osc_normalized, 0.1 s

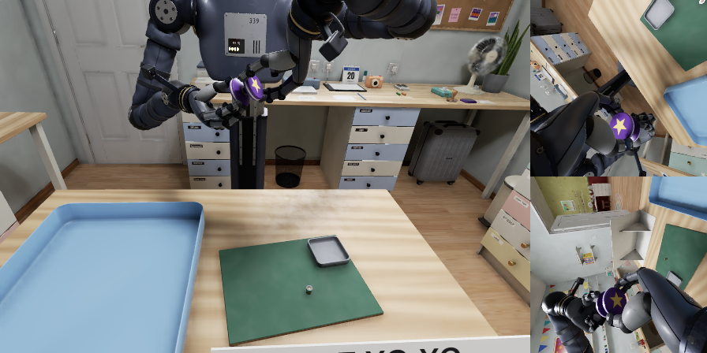R 484 6 353, 25 83 50, 82 9 -56, 48, tips 15 17 124, 23 81 128, 5 79 125, -10 43 56, -22 42 51. L 497 44 373, -26 -83 -50, 53 -56 64, 48, tips 17 -13 125, 24 -76 126, 6 -76 126, -10 -43 56, -22 -42 51. Base. Camera 1038 57 504, -85 2 -52, 0 100 4

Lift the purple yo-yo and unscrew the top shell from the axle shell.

[-0.002, 0.001, 0.001, 0.005, 0.014, 0.009, 0.30, 0.000, 0.000, 0.000, 0.000, 0.000, 0.000, 0.000, 0.000, 0.000, 0.000, 0.000, 0.000, 0.000, 0.000, 0.000, -0.003, -0.004, -0.003, 0.008, -0.018, 0.002, -0.06, 0.001, 0.008, 0.000, -0.003, -0.011, 0.002, 0.001, -0.011, 0.001, 0.000, 0.000, 0.000, 0.000, 0.000, 0.000, 0.000, 0.000, 0.000]
